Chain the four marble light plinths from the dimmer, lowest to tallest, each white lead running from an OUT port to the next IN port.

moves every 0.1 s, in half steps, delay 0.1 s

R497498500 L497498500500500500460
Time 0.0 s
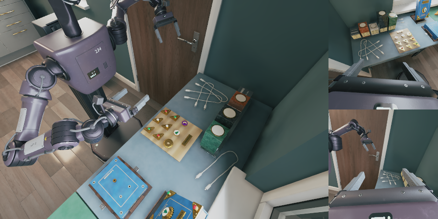C553 R471614360555507583582474448110e363643308 L507620471538573444413508451110e423605544

L500502497500500500460
L506510492499502498460
L517522483497506500500
L528532471497508500500
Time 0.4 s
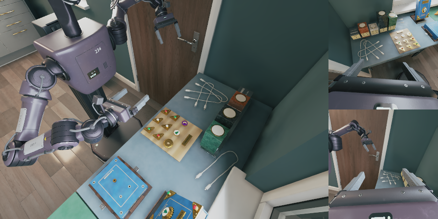C553 R471614360555507583582474448110e363643308 L509621470538573443412508452108e423605544

R498500501 L540546461496510498460
L548558449493512498460
L553564445493512498468
L554564443494514500500
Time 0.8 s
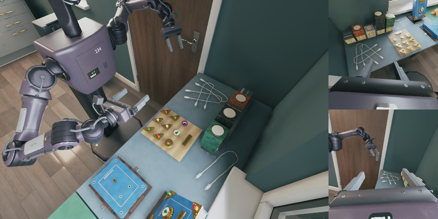C553 R471614360555507583582474448110e363643308 L519633460532570437409506460050e433604544

L554566443494514500500
L556568442493514498500
L557566444493514498500
L557566444493514498500
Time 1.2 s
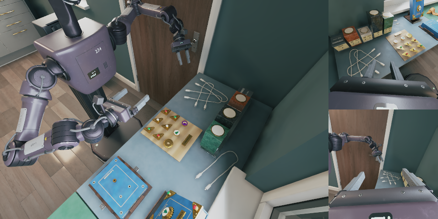C553 R471614360555507583582474448110e363643308 L531648447525567430405504470040e450604542

L556566442493514498500
L556566442494514500500
L556566442493514501500
L556566442493514501500
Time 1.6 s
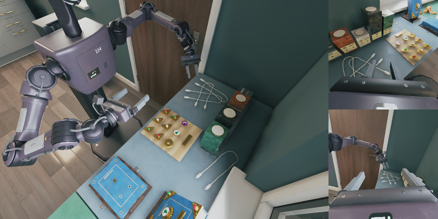C553 R471614360555507583582474448110e363643308 L545663434517564425402503481040e470607534

L554566443494514500500
L556564442494514500500
L551564446494514502500e566534420
L547562450494512502500
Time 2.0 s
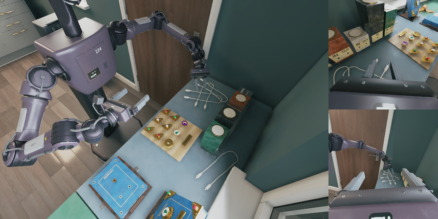C553 R471614360555507583582474448110e362643308 L557678422507560420400501492040e487615520

L540550461496510498500
L526542472497508500500
L514530483
L506518492
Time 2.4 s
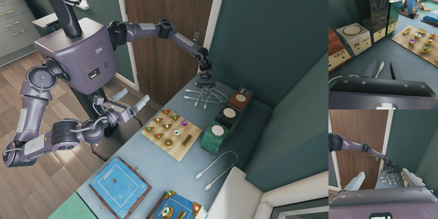C553 R471614360555507583582475448110e362643308 L565690414500558418400500499040e497621505

L502506499499500498500
L497500500
hold
hold
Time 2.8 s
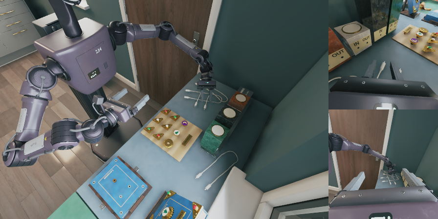C553 R471614360555507583582474448110e362643308 L566691413500557418400500500040e498623503

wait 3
L496496501
hold
L497496500
hold
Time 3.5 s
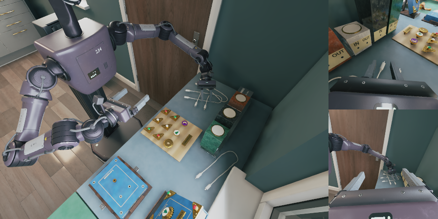C553 R471614360555507583582474448110e362643308 L566691413501557418400500499040e498623503

hold
L497504497
L496512495
L498524491
L499530490501498502500
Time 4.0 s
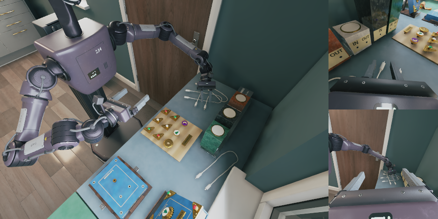C553 R471614360555507583582474448110e362643308 L566693412501557418400500499040e498623502

L498532491
L499526493
L499518496
L496512498
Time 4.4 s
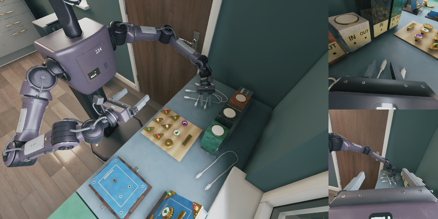C553 R471614360555507583582474448110e362643308 L566700410501558418400499499040e499626499

hold
hold
L497496500502500499460
hold
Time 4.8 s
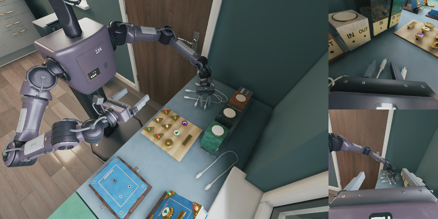C553 R471614360555507583582474448110e362643308 L566701410501558418400499499040e499627498

hold
hold
hold
hold
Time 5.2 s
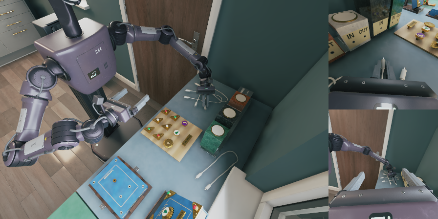C553 R471614360555507583582474448110e362643308 L566701410501558419400500499012e499627498

hold
L497492500
L498484501
L500470500499498498500
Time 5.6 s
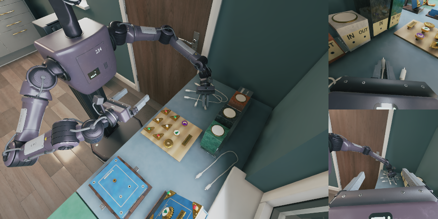C553 R471614360555507583582474448110e362643308 L566700410501558419400500499011e499627498

L501460502499496498500
L505452503500490500500
L512446505498484501500
L519450510497476500500
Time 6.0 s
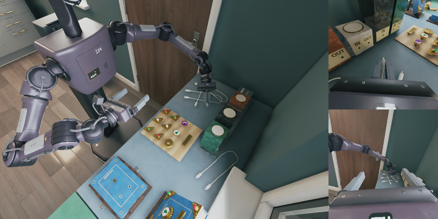C553 R471614360555507583582474448110e362643308 L567691411506558419400500493011e498624502

L527458514499470498500
L533466517499466498500
L538472517497464500500
L542482522497464500500
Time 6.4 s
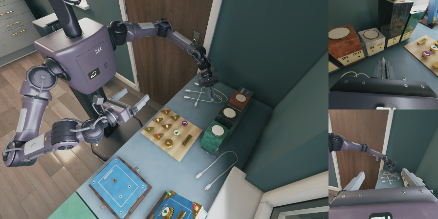C553 R471614360555507583582474448110e362643308 L574683414525557421405500470011e495622509

L546488524499464498500
L546494526499464498500
L545500525499464498500
L545506525499464498500
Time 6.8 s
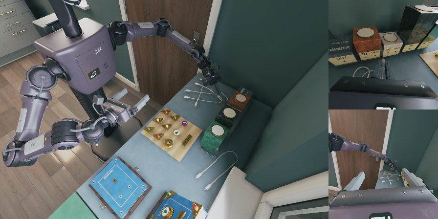C553 R471614360555507583582474448110e362643308 L585681419546555430417500445011e493622511

L544512523499466498500
L538518517499470498500
L532522510499476498500
L525528502500484497500
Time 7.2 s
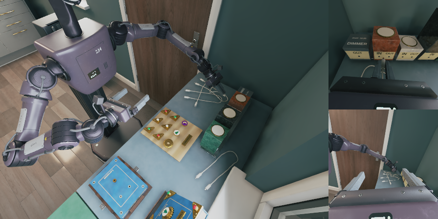C553 R471614360555507583582474448110e362643308 L594685424561554443432499427011e494624509

L521530497502490499500
L516528494
L509522492
L505516493
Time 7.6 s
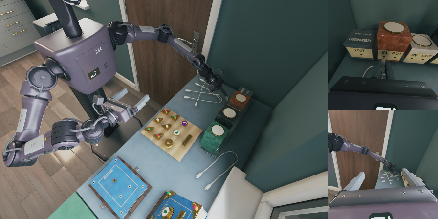C553 R471614360555507583582475448110e362643308 L600692423565554447437500422011e496628504

L502508496
hold
L497498500
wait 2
L500498497
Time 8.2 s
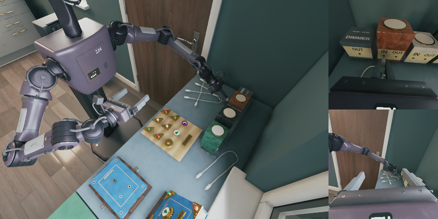C553 R471614360555507583582474448110e362643308 L600694422565554447437500422011e497630502

L503498495501500502500
L506498492
L508498491
L507498489
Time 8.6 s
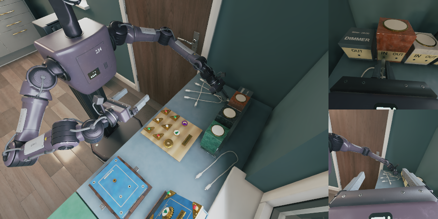C553 R471614360555507583582474448110e362643308 L602694421565555447437500422011e498630500

L508496488
L513492484
L516492481
L517490480
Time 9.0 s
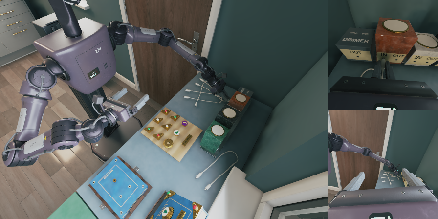C553 R470614360555507583582474448110e363643308 L603694420564557448437500422011e499631497

L519488479
hold
hold
L505490493
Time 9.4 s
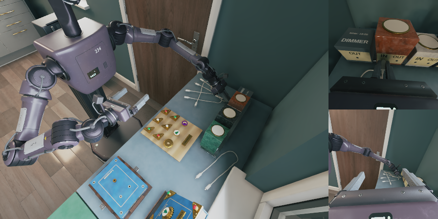C553 R471614360555507583582474448110e363643308 L604694419563558449437500422012e500631495

L497494500
L496494501
hold
hold
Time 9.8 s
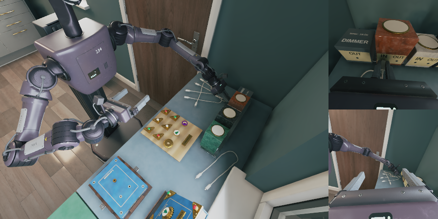C553 R471614360555507583582475448110e363643308 L604694419564556448437500422012e499631496

hold
L497492497
L497490497
hold
hold
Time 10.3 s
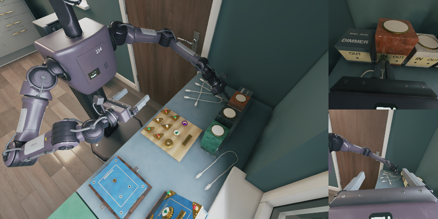C553 R471614360555507583582475448110e362643308 L604694419564556448437500422012e499631496

L500492494
L505494490
L510492487
L513490481
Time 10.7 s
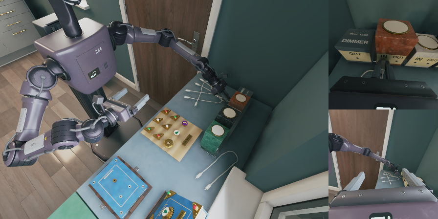C553 R471614360555507583582474448110e362643308 L604694419564556448437500422012e499631496

L517488477
L517490477
L513490481
L508492485
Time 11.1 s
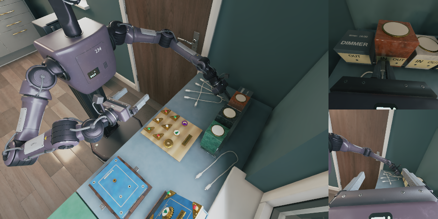C553 R471614360555507583582474448110e363643308 L605694418564557449437500422012e500631493

L500496494
L494500502
L493500504
hold
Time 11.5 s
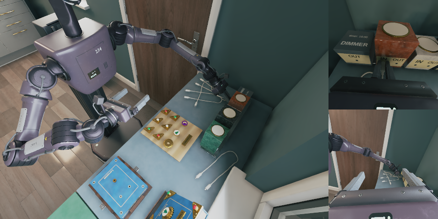C553 R471614360555507583582475448110e363643308 L605694418565556448437500422012e500631494

hold
hold
L496504498
L497506497
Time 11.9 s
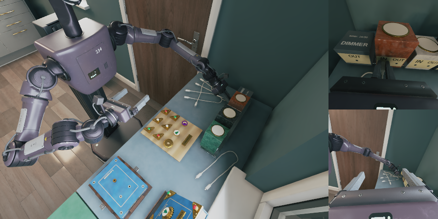C553 R471614360555507583582475448110e362643308 L605694418565555447437500422012e500631495

hold
hold
L497504500
L497502500501500502510
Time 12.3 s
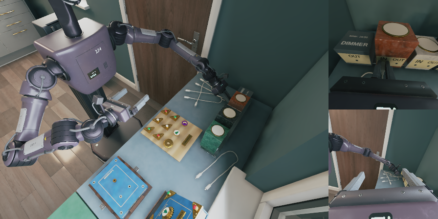C553 R471614360555507583582474448110e362643308 L605694418565555447437500422012e500631494

L497502500501500502508
hold
hold
hold
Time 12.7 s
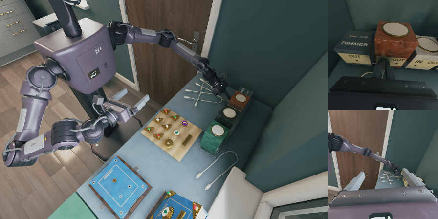C553 R471614360555507583582474448110e362643308 L605694418565555448437500422014e500631494

hold
hold
L492498506
L491498508500500500480
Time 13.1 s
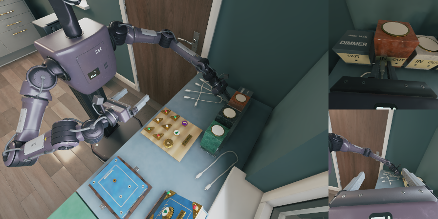C553 R471614360555507583582474448110e362643308 L605694418565555448437500422020e500631494

L492496506
hold
hold
hold
L496496498
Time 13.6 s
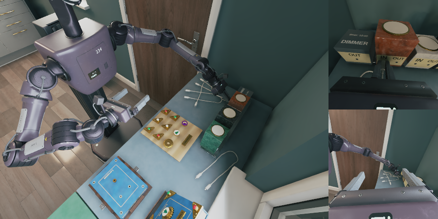C553 R471614360555507583582475448110e362643308 L605694418565555448437500422012e499631496

L499496496
L502494490
L507492486
L510492484
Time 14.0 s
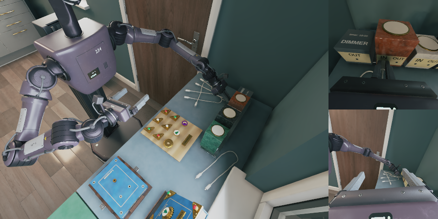C553 R471614360555507583582474448110e362643308 L605694418564556448437500422012e500631495

L511490482
L511490482
L510490484
L503494495
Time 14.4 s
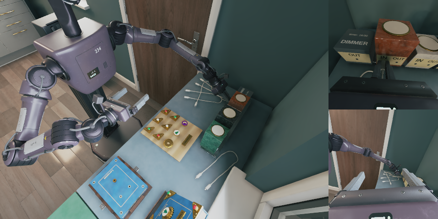C553 R470614360555507583582474448110e363643308 L605694418564558449437500422012e500631493

L495496504
L493496504
hold
hold
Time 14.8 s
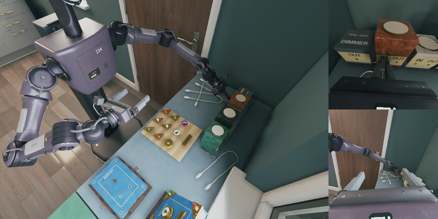C553 R471614359555507583582475448110e362643308 L605694418565556448437500422012e499631496

hold
L494496500500500500515
hold
hold
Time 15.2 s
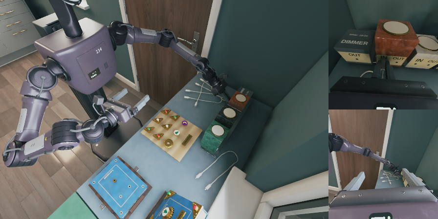C553 R471614360555507583582475448110e362643308 L605694418565556448437500422012e499631496

hold
hold
hold
L497498500
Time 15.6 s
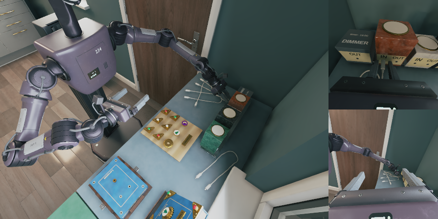C553 R471614360555507583582474448110e362643308 L604694419565556448437500422027e499631496

L496492501
L491484505
L484474509499502498500
L475466514499504498500
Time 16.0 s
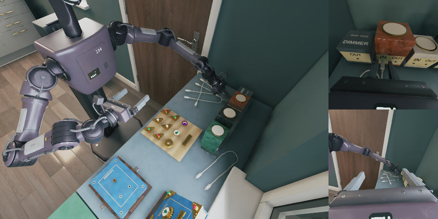C553 R471614360555507583582474448110e362643308 L603692419565556448437500422027e499630497

L458462515500508500500
L441464514500512500513
L423472511500520500500
L407480508501526502500
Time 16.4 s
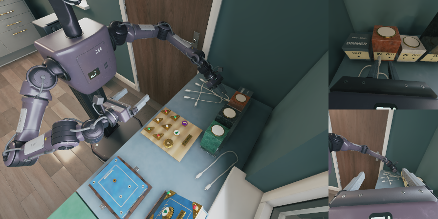C553 R471614360555507583582474448110e362643308 L593685422561555443432500427027e495626507

L396486507501530502500
L387490506500532500500
L385492506500532500500
L385494506500534500500
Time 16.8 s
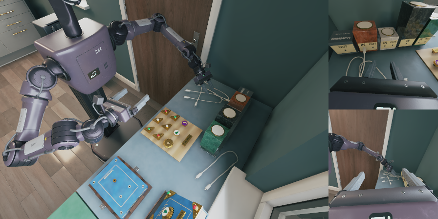C553 R471614360555507583582474448110e362643308 L570682424547556431417500444040e486619520

L385494506501534502500
L383494508501534502500
L383494508498534501500
L383494508498534501500
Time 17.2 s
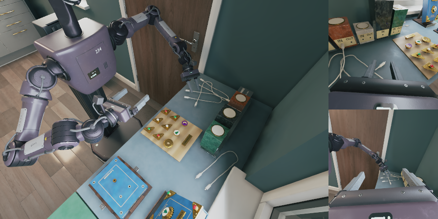C553 R471614360555507583582474448110e363643308 L544681426528557423406500466040e477611529

L386494508500534500500
L384494509500534500500e467476517
L384494509500534500500e466480519
L384492509500534500500e468480514
